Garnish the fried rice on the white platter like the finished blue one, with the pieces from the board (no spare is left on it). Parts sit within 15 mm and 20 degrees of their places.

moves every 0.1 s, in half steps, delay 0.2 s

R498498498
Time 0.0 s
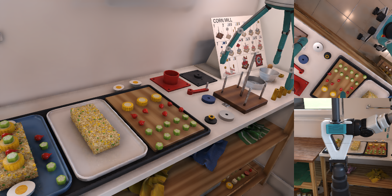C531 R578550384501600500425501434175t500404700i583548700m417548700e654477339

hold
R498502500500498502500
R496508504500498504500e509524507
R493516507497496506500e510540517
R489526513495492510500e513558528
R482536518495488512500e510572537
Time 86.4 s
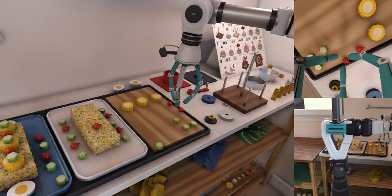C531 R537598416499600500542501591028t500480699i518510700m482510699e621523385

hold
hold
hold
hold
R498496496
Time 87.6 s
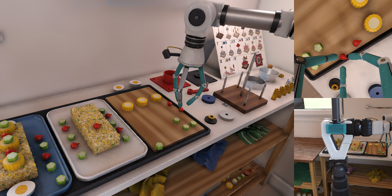C531 R539603417500600500546500589028t500480699i518510700m482510699e622524384

hold
hold
hold
hold
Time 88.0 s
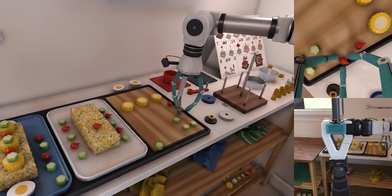C531 R539607417500600500545500589028t500480699i518510700m482510699e622525384

Rt500503500i498498500m502499500
Rt500505500i496497500m504497500
Ri495497500
Rt500505500i495498500m504498500
Rt500505500i495498500m504498500
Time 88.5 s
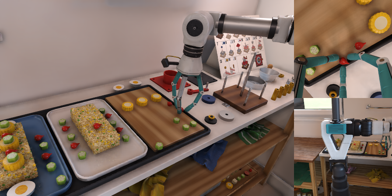C531 R539607417500600500545500589021t500483699i515508700m485509699e622525384

Rt500505500i495498500m504498500
Rt500501499i498499499m502499499
hold
R500494498
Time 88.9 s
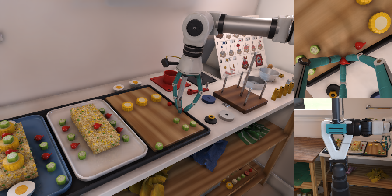C531 R539607417500600500545500589014t500487700i512507700m487507700e622525384

R500474498t500501500e502488500
R494452495
R463444484500506500500
R429450470500514500500
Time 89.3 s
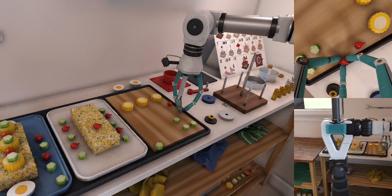C531 R540606417500600500545500589015t500487699i512507699m487507699e622524384

R390460456500520500500
R365466448500524500500
R351470442500528500500
R347474440500528500500i498498500e367500536
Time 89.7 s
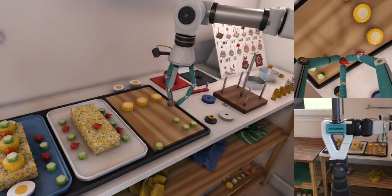C531 R528598413500600500551500586015t500487699i512507699m487507699e616523387

R345478439500528500500e362498530
R345482439500528500500e359498521
R345488439500528500500i498499499e356500513
R345492439502530500500m501499500
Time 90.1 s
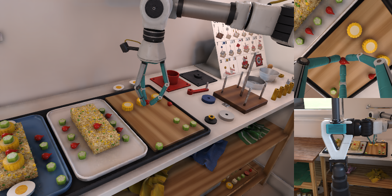C531 R504595405500600500564500577015t500487699i512507700m487507699e595523394

R343498439502530500500
R347502440502528502500
R365506446502524502500
R392510454500520502500
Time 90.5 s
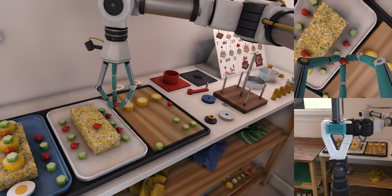C531 R480594396500600500575500566015t500487699i512507700m487507699e571523395

R433516471
R465522484
R489518493
hold
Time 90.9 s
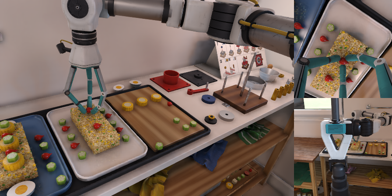C531 R463596389500600499582500558015t500487699i512507700m487507700e553524392

hold
R500498498502500500500
R500498498
hold
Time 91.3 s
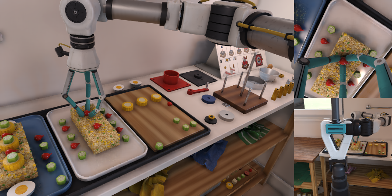C531 R462598389500600499582501557015t500487699i512507700m487507700e551525391

Rt500501500i499500500
Rt500499500i500500501m500500501
Ri501500500m499501500
Rt500498500i502501500m498501500
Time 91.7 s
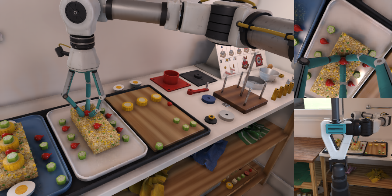C531 R462598389500600500582500557016t500486700i512507700m487507700e551525391

Rt500497500i502501499m498501499
Rt500495500i505503500m496502500
Rt500490500i508505500m492505500
Rt500487500i512507500m488507500
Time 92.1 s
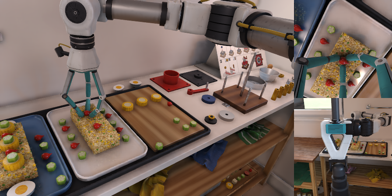C531 R462598389500600500582500557020t500484700i514508700m485508699e551525391

Rm491505500
hold
Rt500498500m499501500
hold
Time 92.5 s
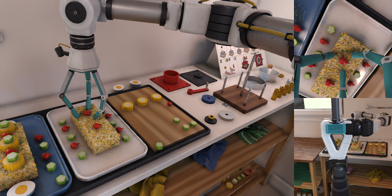C531 R462598389500600500582500557047t500470700i526515700m474515700e551525391

R500480498
R500448498
R513436509
R539450532
R570480560
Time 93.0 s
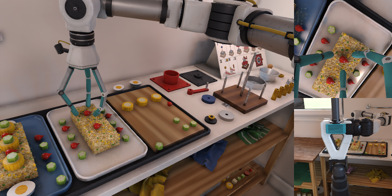C531 R462594389500600500582500557049t500469700i526515700m473515700e551524392

R594504584
R607520596
R610530600
R601534591
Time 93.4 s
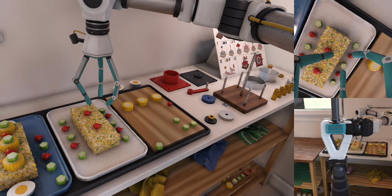C531 R475592401500600500582500557049t500469700i526515700m473515700e564522394

R586534577
R561526555
R535516530
hold
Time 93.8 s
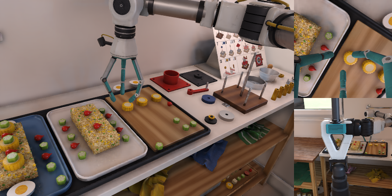C531 R489597414500600500582500557049t500469700i526515700m473515700e577524395

hold
hold
hold
R500520498
R500542498
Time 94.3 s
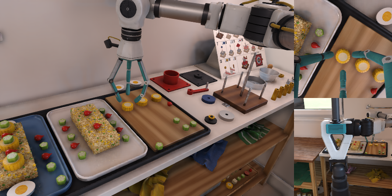C531 R491598416500600500582500557049t500469700i526515700m473515700e578525395

R500552496
R500542496
R500524496
hold
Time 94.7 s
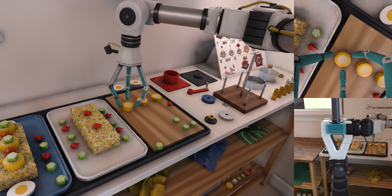C531 R491604416500600500582500557049t500469700i526515700m473515700e578527395

R500502498
hold
hold
hold
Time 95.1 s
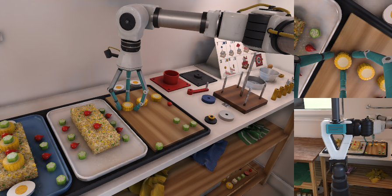C531 R491607416500600500582500557049t500469700i526515700m473515700e578528395

Rt500505500i495497500m504497500
hold
Rt500505500m505497500
Rt500505500i495497500m505498500
Rt500505500m505498500
Rt500501499i498499499m502499499
